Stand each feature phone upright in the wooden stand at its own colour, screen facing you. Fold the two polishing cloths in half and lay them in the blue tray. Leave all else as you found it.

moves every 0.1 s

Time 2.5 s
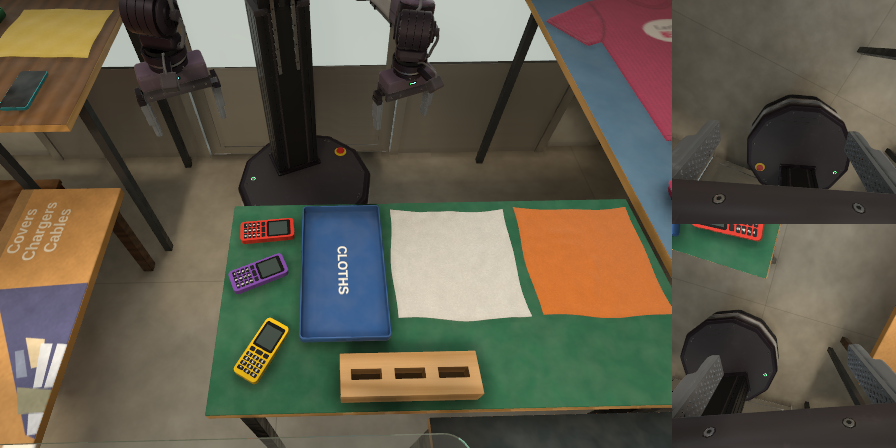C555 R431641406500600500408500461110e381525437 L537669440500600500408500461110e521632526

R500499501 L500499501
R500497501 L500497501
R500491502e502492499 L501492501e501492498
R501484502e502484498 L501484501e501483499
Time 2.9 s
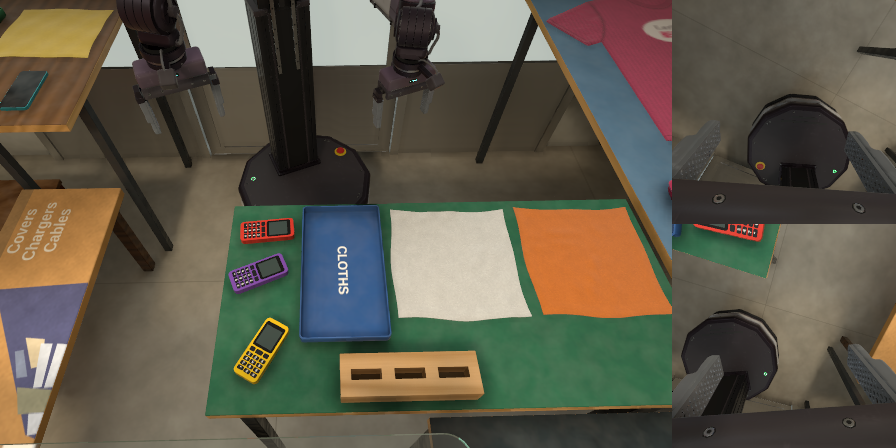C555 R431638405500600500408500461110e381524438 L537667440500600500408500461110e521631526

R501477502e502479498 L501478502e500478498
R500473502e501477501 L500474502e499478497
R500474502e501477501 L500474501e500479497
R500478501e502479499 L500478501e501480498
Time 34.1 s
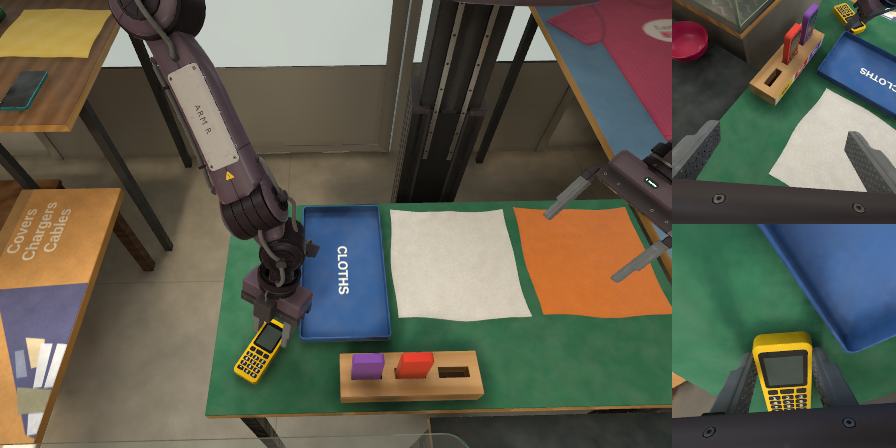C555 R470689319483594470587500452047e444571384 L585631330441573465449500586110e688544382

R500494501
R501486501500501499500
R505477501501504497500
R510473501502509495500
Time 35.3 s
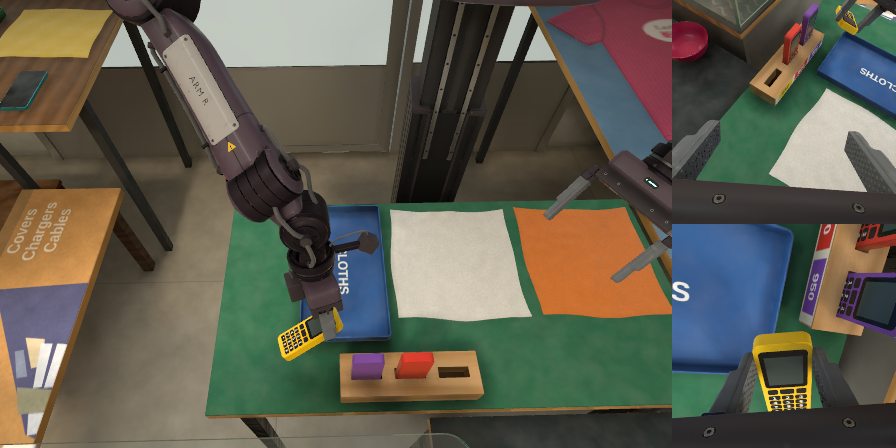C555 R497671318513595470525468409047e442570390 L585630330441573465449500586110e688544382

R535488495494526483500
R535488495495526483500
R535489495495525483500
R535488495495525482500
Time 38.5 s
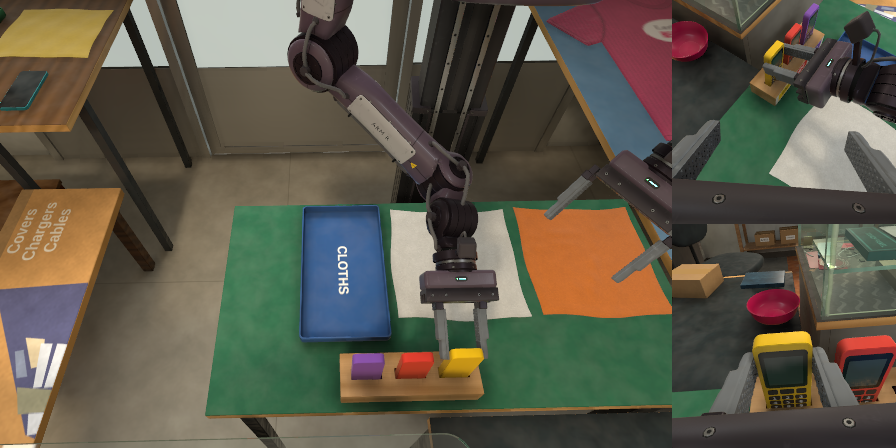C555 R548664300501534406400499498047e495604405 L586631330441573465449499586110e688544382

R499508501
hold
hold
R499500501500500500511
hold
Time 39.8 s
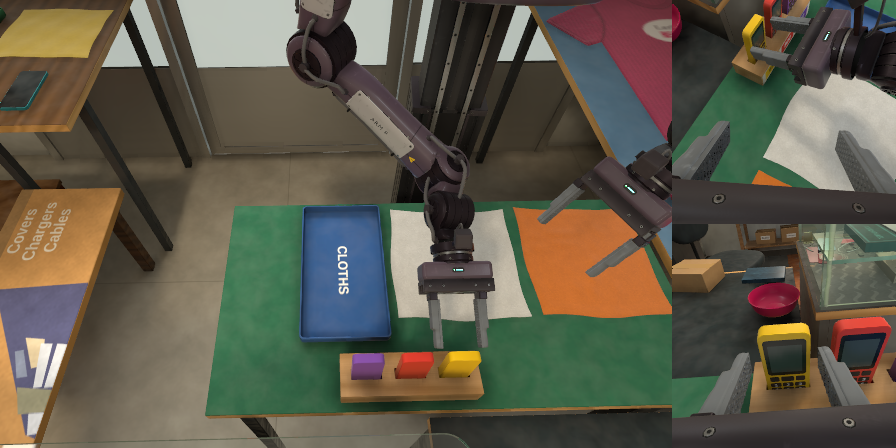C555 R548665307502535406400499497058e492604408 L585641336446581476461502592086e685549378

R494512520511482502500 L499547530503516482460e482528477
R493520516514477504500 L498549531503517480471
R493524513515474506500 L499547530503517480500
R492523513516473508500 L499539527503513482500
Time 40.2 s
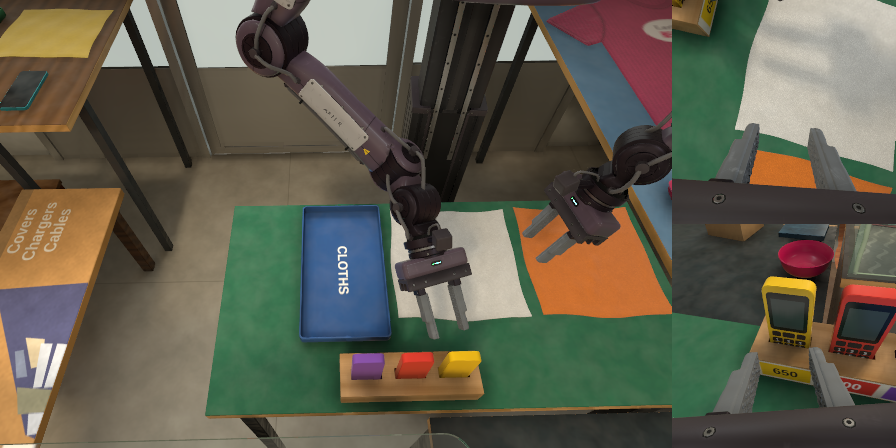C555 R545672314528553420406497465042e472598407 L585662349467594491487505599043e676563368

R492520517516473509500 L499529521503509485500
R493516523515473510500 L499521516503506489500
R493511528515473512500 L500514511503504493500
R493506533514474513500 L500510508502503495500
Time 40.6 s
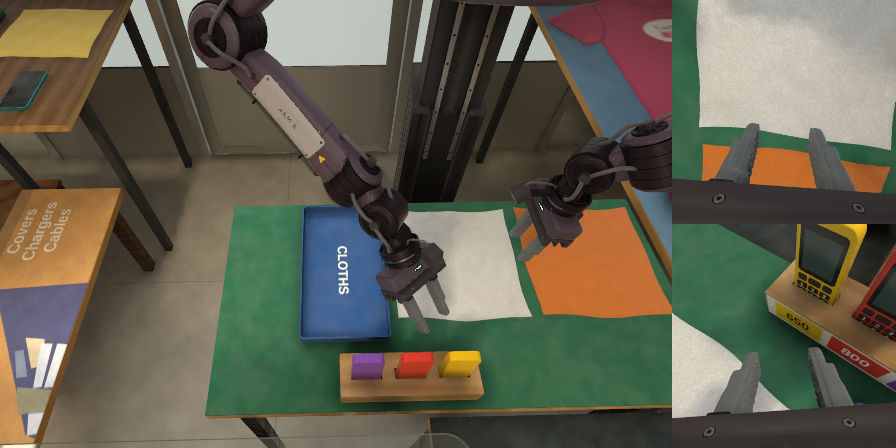C555 R542680323544574449428496431042e459590399 L585673356483599498498502600043e667572363

R492502537513474514500e485484479 L500508505501502496500
R492498541512474516500 L499508504501501497500
R492495543511474517500 L500508504501501498500
R492494545510475518500 L500507504500501498500
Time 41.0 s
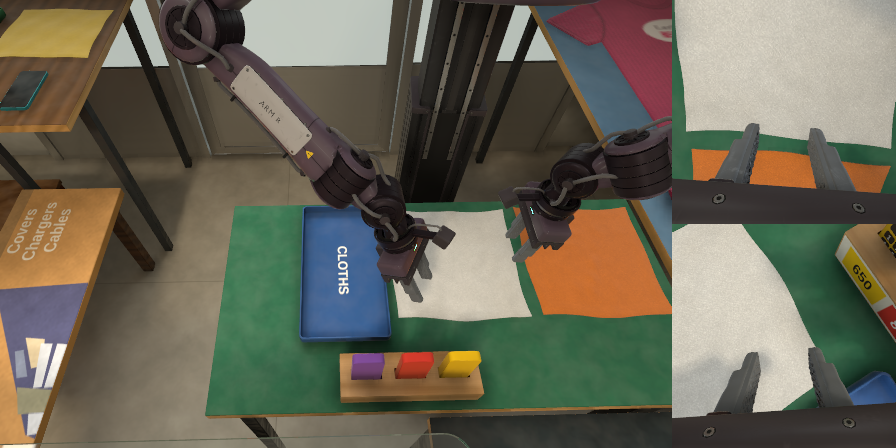C555 R539679340538590481460497408042e453584392 L585676357488599500501500600043e663575362

R491495543508476519500 L500507503500501498500
R492499538505478517500 L500508503
R494503531503482514500 L500509502500501499500
R497507520502488509500 L500508501
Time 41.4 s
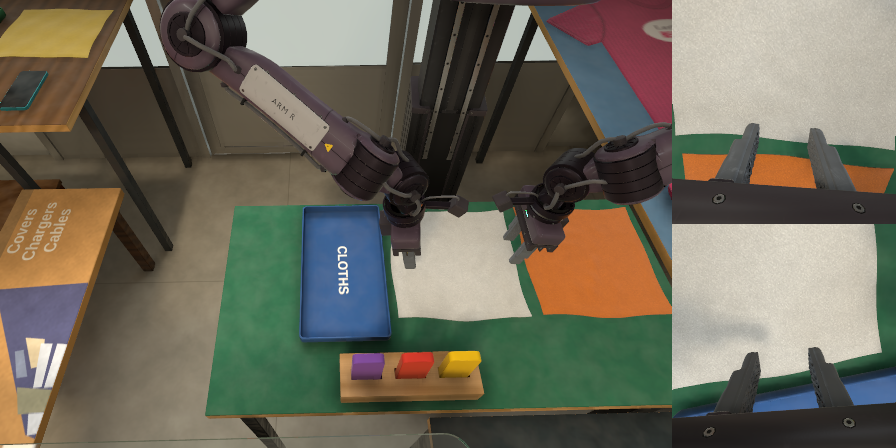C555 R535679355520598497489499401042e456584388 L585680358490600500502500600043e661577362

R498509511501493505500 L500506501
R499506505 L500503501
hold
R500500501
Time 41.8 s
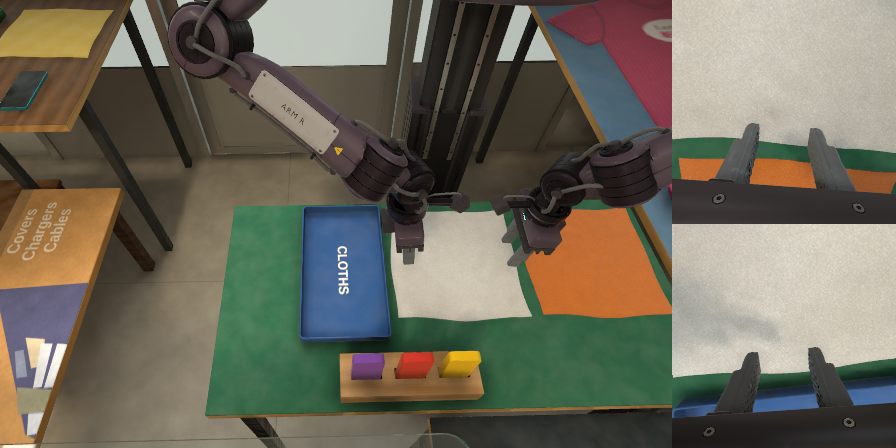C555 R535682359514599500498500400042e457586387 L585682358491600500502500600043e660578362

L500500501
R500501501 L500501501e498499496
R501505501 L501505503
R501510502 L502510505501499500500
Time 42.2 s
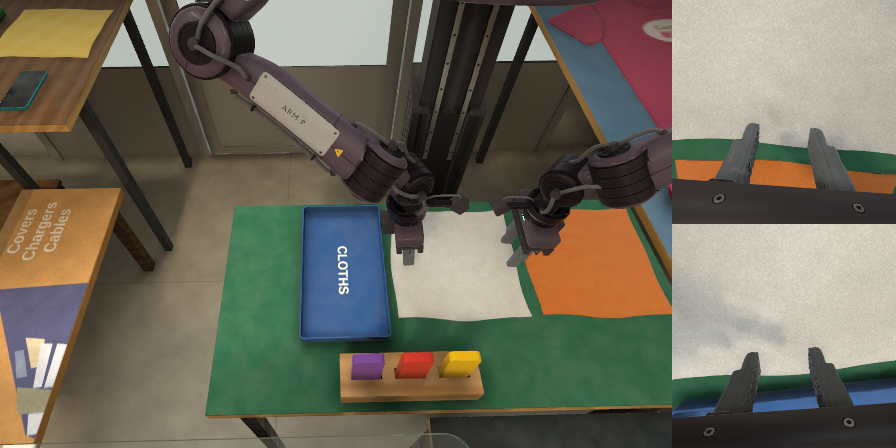C555 R535683359514599500498500400042e458586387 L585684359491600500502500600043e660578361

R501516502 L502515505
R501519502500499500500 L501518502
R500514501 L499514501
R499508500500500500460 L500508501499500500460
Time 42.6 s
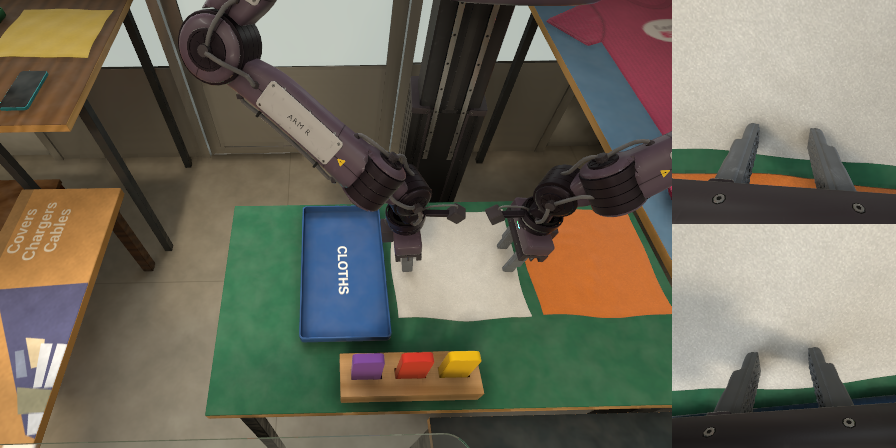C555 R535690360513599500499500400042e460588387 L585690360491600501501499600043e658580362

R500504501500500500460 L500504501499500500460
R500503501500500500490 L501503501500500500490
R500503501500500500490 L501503501501500500490
R499503501500500500490 L501503501501500499490
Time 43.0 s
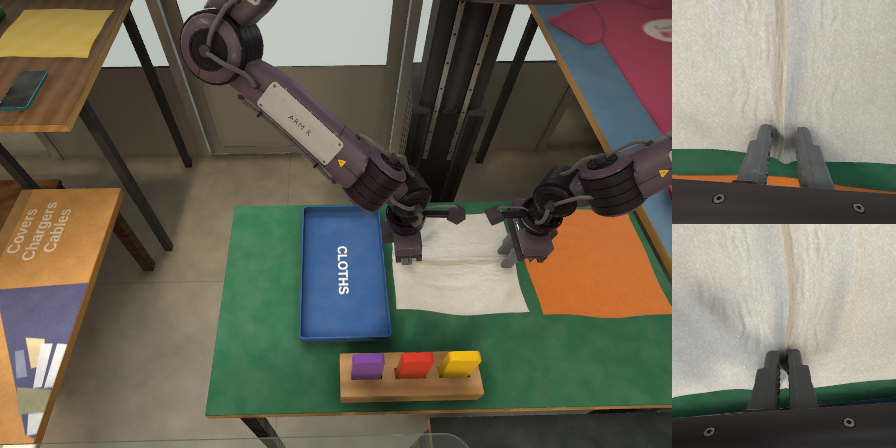C555 R535690360514599500499500400002e460588387 L585690359491600500501500600014e658580362

R499503501500500500495 L501503502500500499490
L501503502500500500493
L501503498500500500490
L501503497500500500490
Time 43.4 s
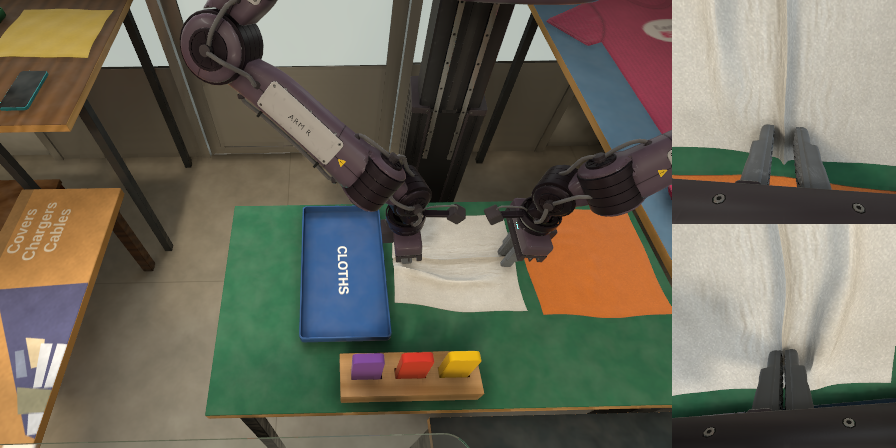C555 R535690360514599500499500400002e460588387 L585690360491600500501500600017e657580362

L501503501500500500491
R499503501500501500500 L501503501500499500494
L501503498500499500490
L501503500500500500492
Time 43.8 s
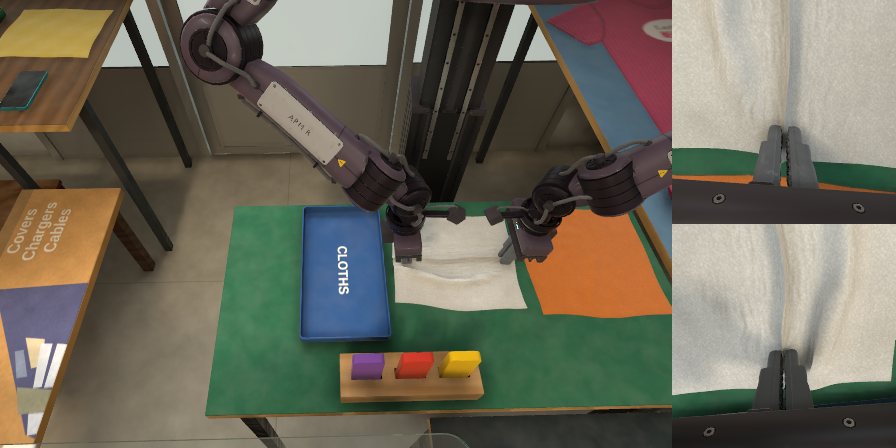C555 R535690360514599500499500400002e460588387 L585690359491600500501500600005e657580362

L501503502500500500495
hold
hold
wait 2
R499498501 L501498501
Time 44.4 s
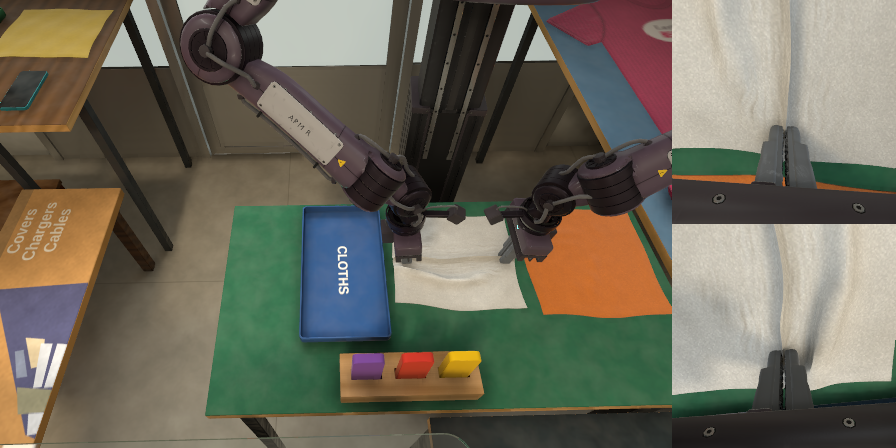C555 R535690360514599500499500400002e460588387 L585690360491600500501500600002e658580362

R499492501 L501492501
R499480500 L501480500
R499468501e491491497 L502468500
R499457501 L502458500
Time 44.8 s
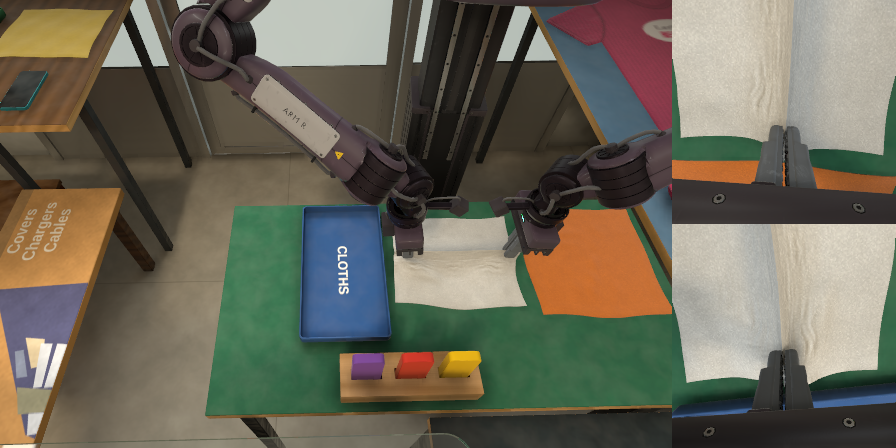C555 R535682360514599500498500400002e457586387 L585682359490600500501500600002e661577362

R498450501 L502450501500501500500e511483494
R495447501500502501500 L499447498499502499500
R490448501500504501500 L495449493498505499500
R480459503500511501500 L484459484495511499500
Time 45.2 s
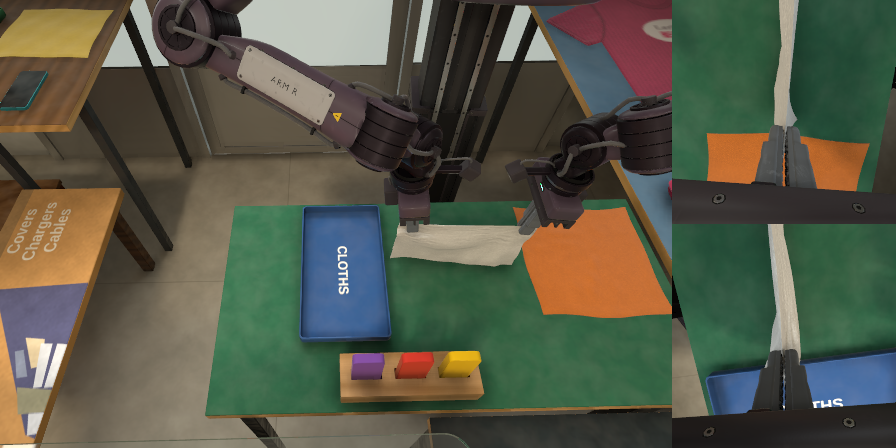C555 R534659360515599499495499400002e453581386 L584660358490599499505502600002e665571359

R470471505500518501500 L471470474491517499500
R465483507500521501500 L462483469489521500500
R464493508500522501500 L458492467488523501500
R466499509500523501500 L456498468488523502500e471500478
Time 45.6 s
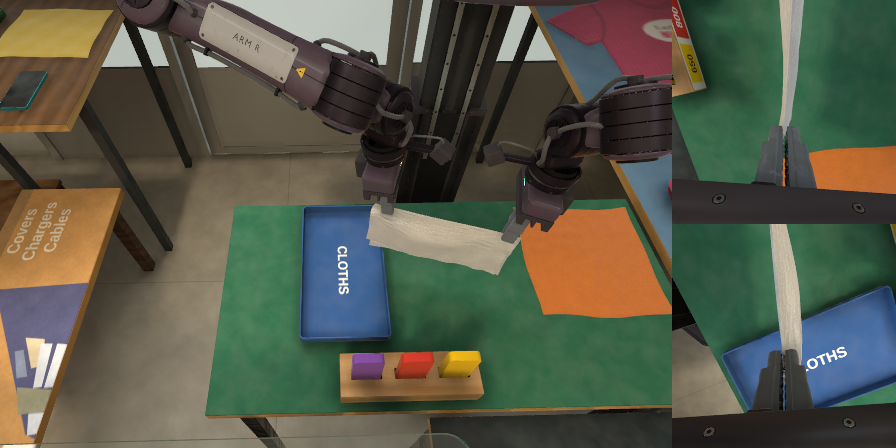C555 R521651362513599494467499406002e442571394 L568651345486598488533516593002e652573349

R469501510499524501500 L454501470488523503500
R470502511499524502500 L452502473489524505500
R471502513499525502500 L450501476490524505500
R473502515498525502500 L447501479492524506500
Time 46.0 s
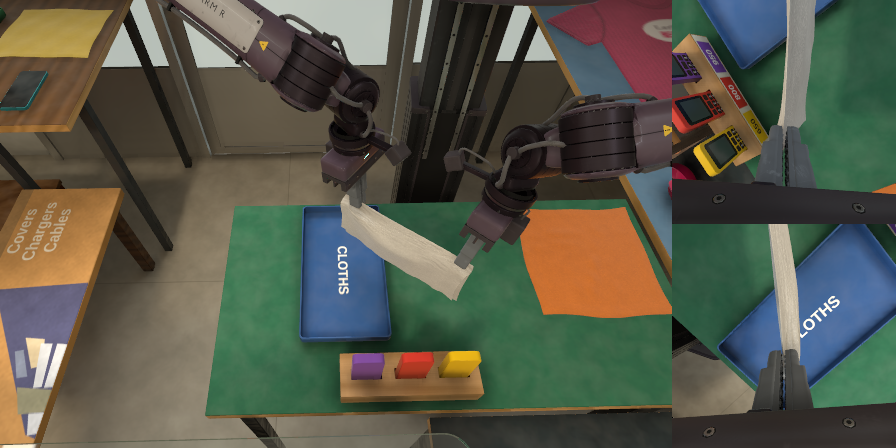C555 R508651366509599489435497424002e434558403 L547652334474595480561532572002e640572341

R474503516498525503500 L444501482493524506500
R475503516499525503500 L443501486493525506500e463494485
R476502516499525503500 L442501489494525507500e460493487
R478502516499525503500 L441501491495524507500e457495491
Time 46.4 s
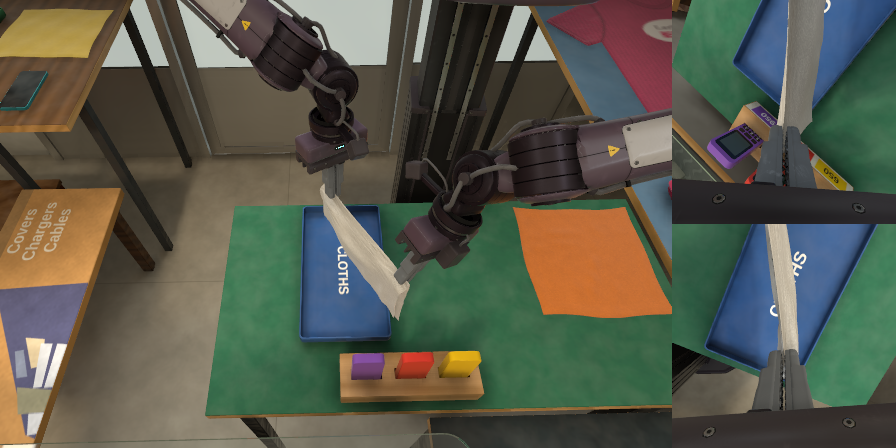C555 R497652372500599485412493452002e430547408 L522652328459590485579543543002e625570336

R480502515499524503500 L441501494496523507500e454496495
R482502513499522504500 L445500497497522506500
R484502512499520504500 L451500500497520506500
R488502510500516503500 L460499501498516505500
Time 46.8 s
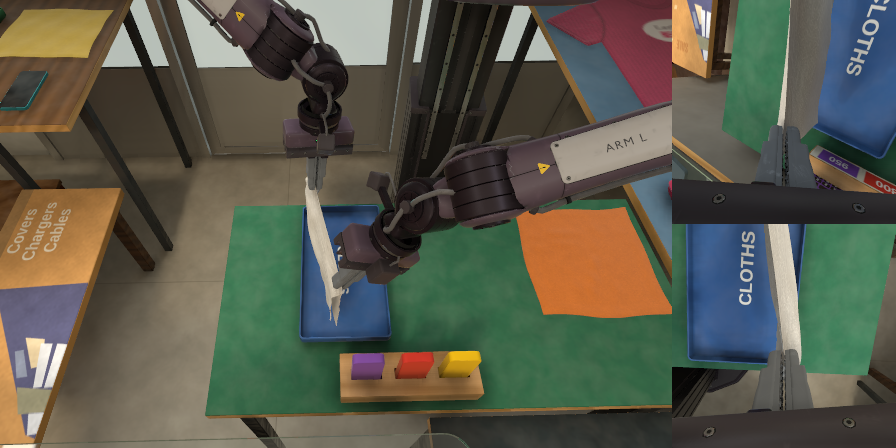C555 R489652377490598484402488484002e429543409 L498653327448586497585552514002e605569335

R491501508500513502500 L469499501498512504500
R494501505500509501500 L480499500498508503500
R497501504500505501500 L488499500499505502500
hold
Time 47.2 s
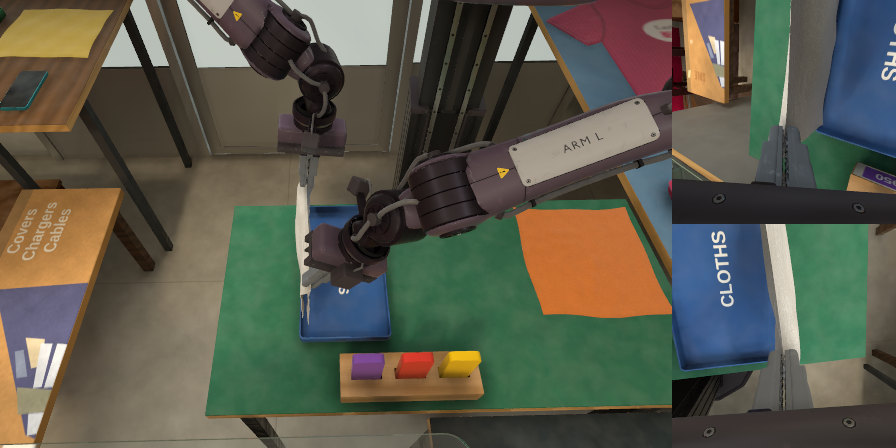C555 R486653378487598486401486497002e429542409 L488653328445584503584555503002e596568336

L499499499
hold
hold
hold
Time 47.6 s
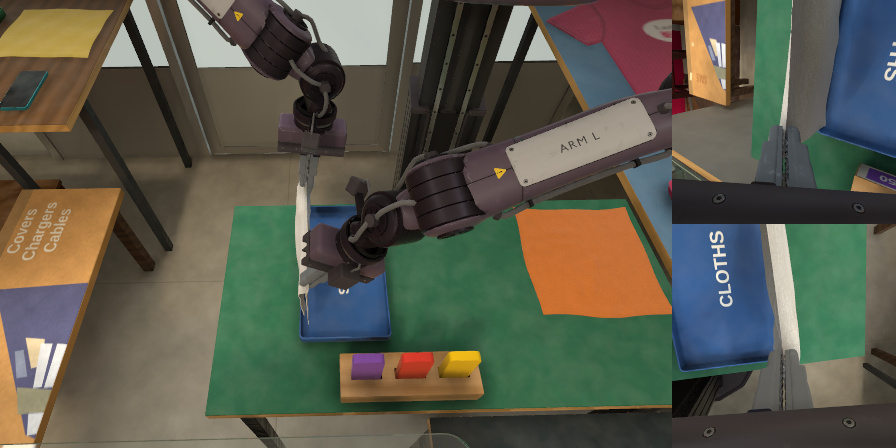C555 R486653378486598486401485498002e429542409 L487653328445583504583555502002e595568336

hold
R501504503501500501500 L501503499
R503508503501500502500 L503508499
R507515502500500504500 L506514499
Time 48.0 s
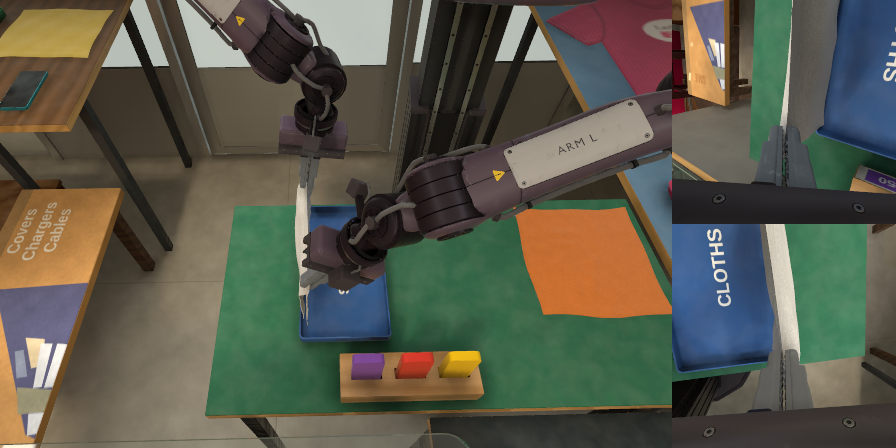C555 R486654378485598486401484498002e430545409 L488655328445583504583555502002e595568337

R511521502500500506500 L510520499
R517525503500500507500 L516525499
R522527503500500509500 L522527499
R525527503500500510500 L525526499
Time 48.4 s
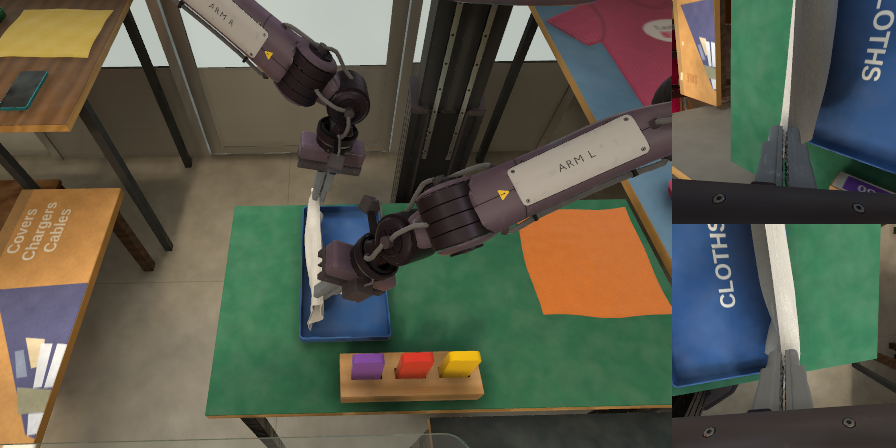C555 R492665378474596486404474498002e436562409 L494665328445583504583555502002e598573339

R526525504500500510500 L526524500
R527524503500500510500 L527523500
R528524503500500510500 L527523499
R528522504500500509500 L526522500
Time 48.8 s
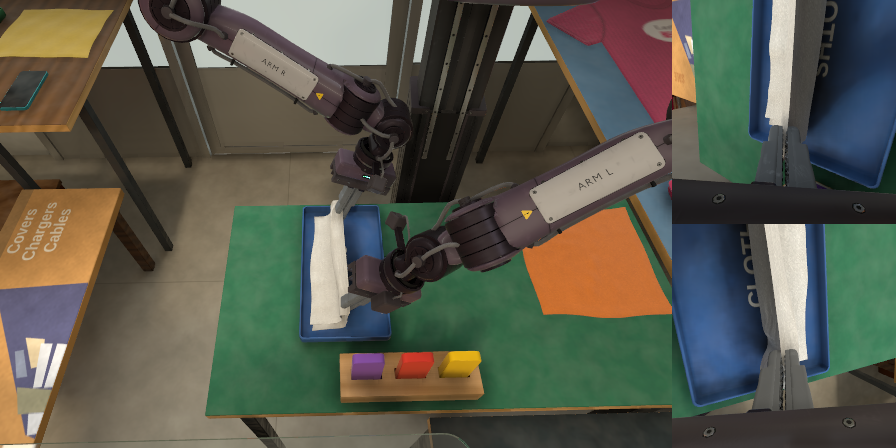C555 R503675378460591486408460499002e448580399 L505676328445583504583555502002e605577340

R526520504500500509500 L525520500
R522517503500500508500 L522517500
R519514503501500506500 L518513499
R513509503501500504500 L512508499
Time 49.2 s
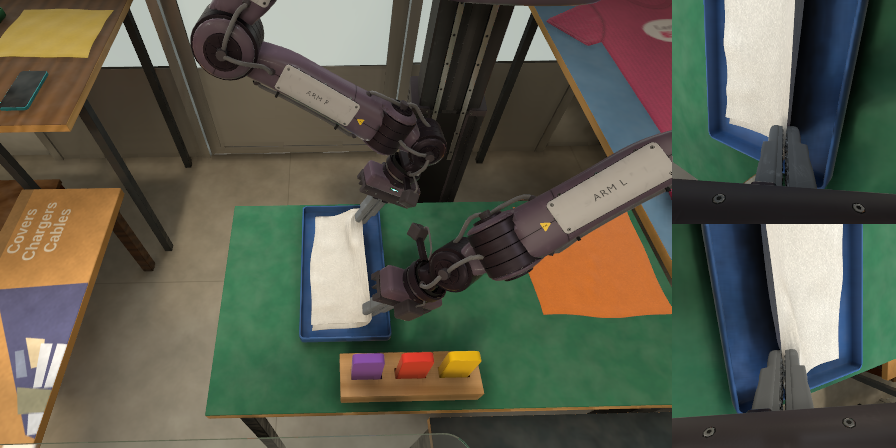C555 R513683379450586486414450499002e462591396 L514683329445583504583555502002e610579342

R508505503500500503500 L507505499
R504503502
hold
L501500498
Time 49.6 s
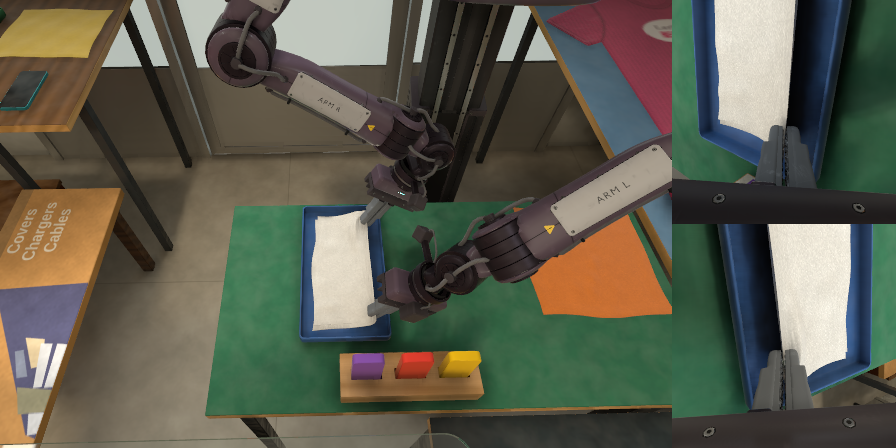C555 R515685379448584485415447499002e465593395 L516685329445583504583555502002e611580342

hold
R501500502501499500516 L501499499499500500516
hold
hold
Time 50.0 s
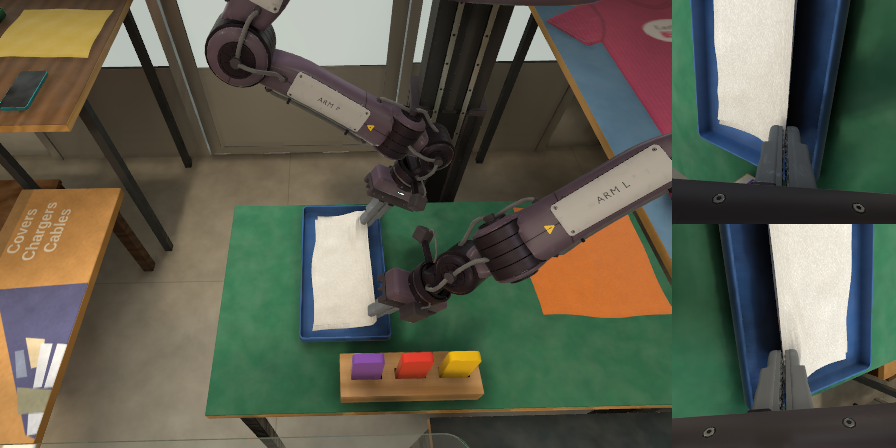C555 R515685379448584485415448498002e465593395 L516685329445583504584555502002e611580342

hold
hold
hold
R501499501
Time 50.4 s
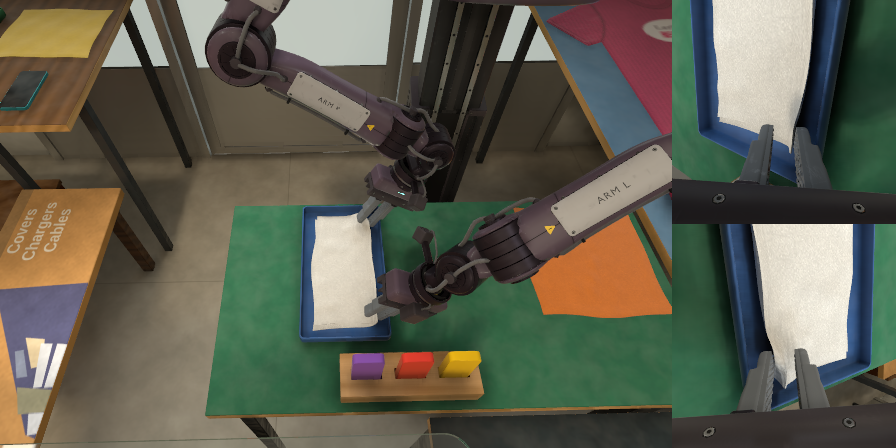C555 R515685379448584486415448498018e465593395 L516685328445583503583555501018e611580342

R503495501 L503495501
R507491502 L507490501
R515484502499498500500 L515484501500498499500e519490491
R525480501499495499524 L525481503501496498524e529487490
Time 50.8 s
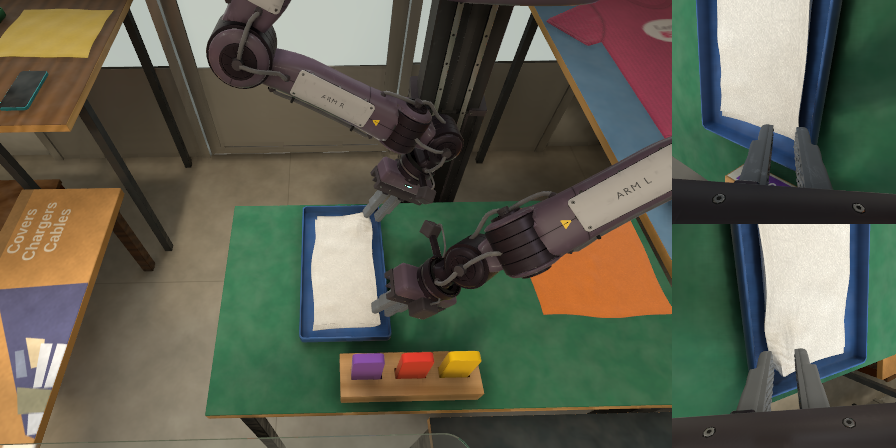C555 R519680380449585484415448496018e466594395 L520680328446584502584554503018e616577340

R541486497499487497500 L541489508502490494500
R556497493498479494500 L554500512504483490500
R563504490497475492500 L560508516505480488500
R563507491498474492500 L561511517506479488500
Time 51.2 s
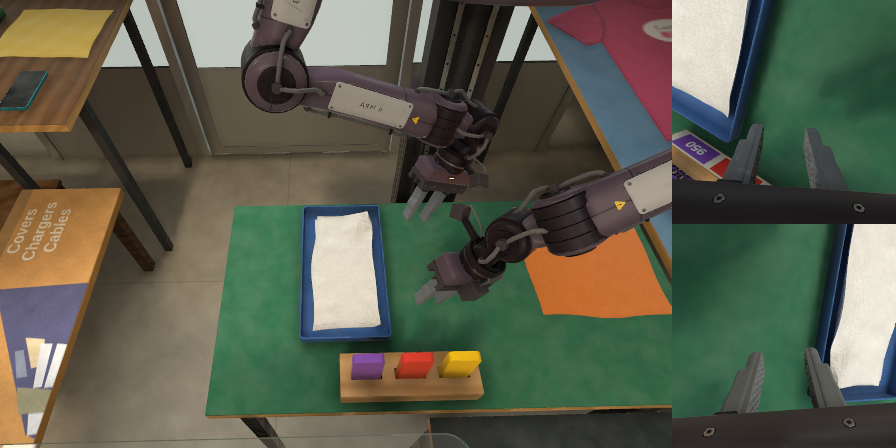C555 R543679376465588467415455471041e477597384 L544681334460591495587540528042e634575341

R560507491500474491500 L561511517507478489500
R556506491501475491500 L561509517507478490500e534496514
R551505491501476491500 L560507517506479491500
R546503492502477491500 L560505517506480492500
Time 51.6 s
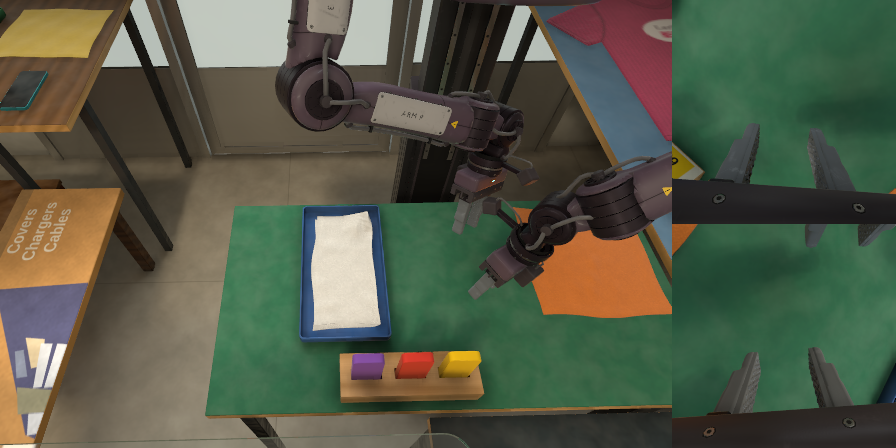C555 R567681372491591460428466440042e492596373 L571684341475597494577524559042e650574348

R541500492503478492500e517491479 L560502516506480493500
R537498492504479493500e515490480 L561499516505480494500
R532497492505480493500 L560496515504480495500
R529496492505481493500 L560495515503480495500
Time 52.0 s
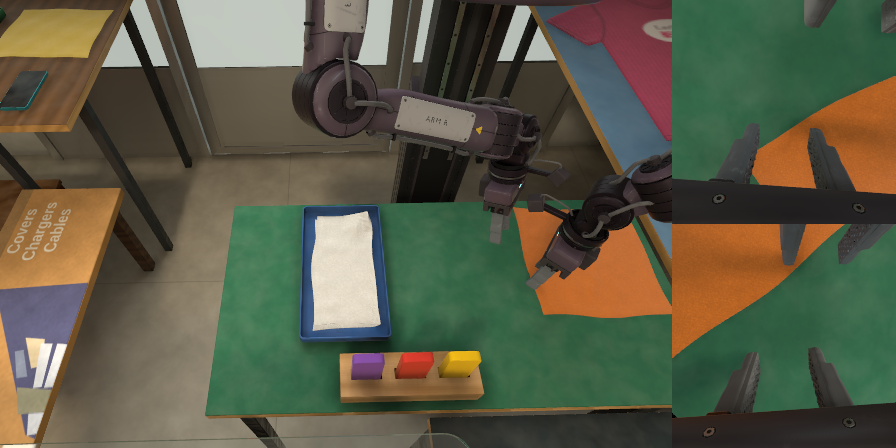C555 R583681368513593466447477418042e499592365 L598684347485599495557513581042e666568358

R526495492505482494500 L559494514503481495500
R523494492506482495500 L559493514503482495500e528475523
R521494492506482495500 L559492514502482495500e525473523
R520494492506483496500 L559492514502482495500
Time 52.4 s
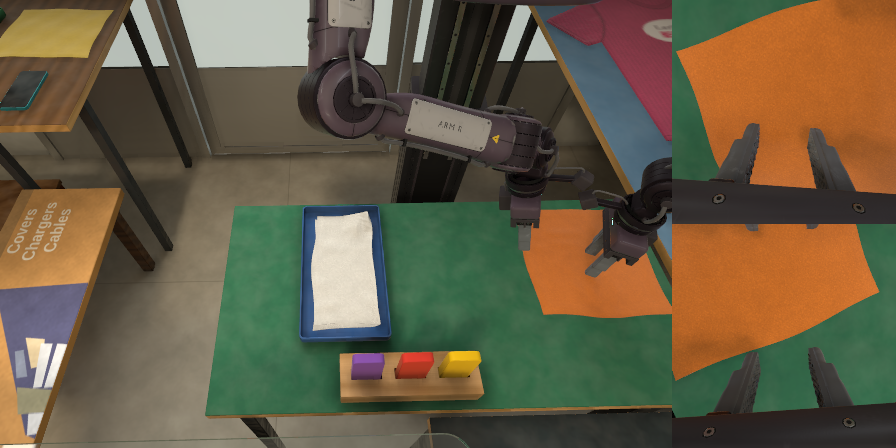C555 R594679364527594480471488405042e501588359 L625680352494600495532506594042e679557369

R519496493507483496500 L559494515503482496500
R518498493507484497500 L557496514503482496500
R516501494505486497500 L549500512503485497500
R512504496504489498500 L539503510502488498500
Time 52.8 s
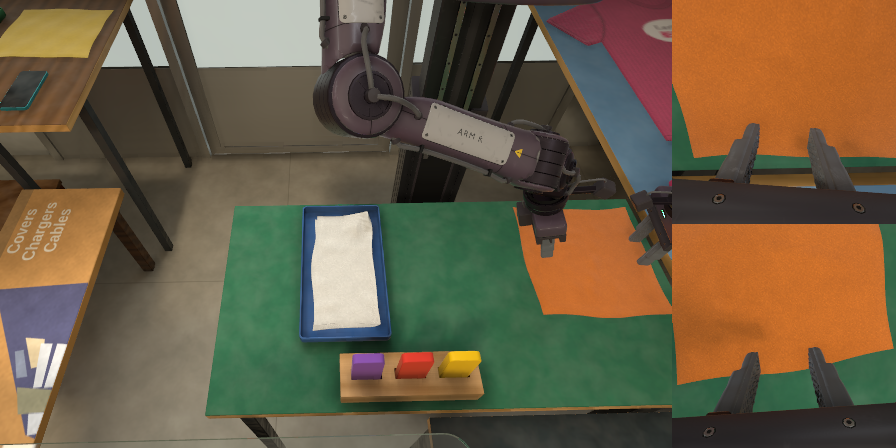C555 R602679361534594495493498400042e505585356 L648680358499600499508501600042e686548379

R507506497503493499500 L525506506501492498500
R503507498502497499500 L512507504
R500505500 L503505502500499499500
hold
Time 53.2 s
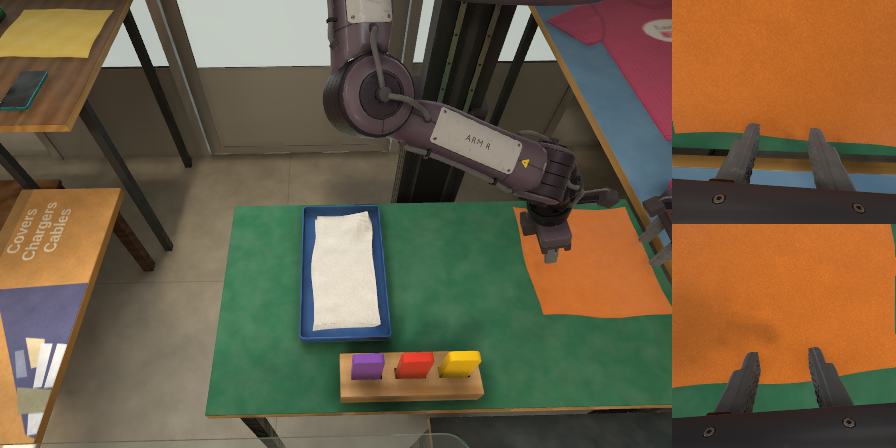C555 R603681360535594500497501400042e508585356 L654683359501600500503500600042e686547380

L499499501
hold
hold
hold
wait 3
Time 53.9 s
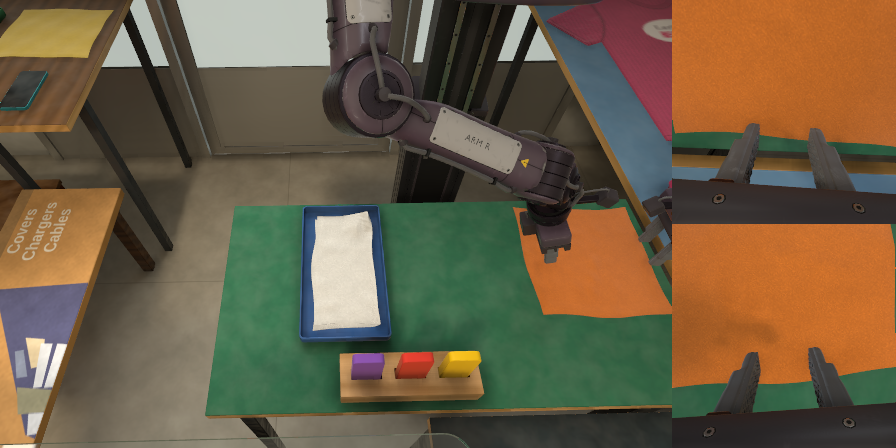C555 R603681360535594499497500400042e508585356 L654682359501600500503500600042e686547380

R499504504499499500500 L498503505500499500500
R499509506499498500500 L498509508
R499516505 L498515507501499500500
R499519503e510503504 L498518504
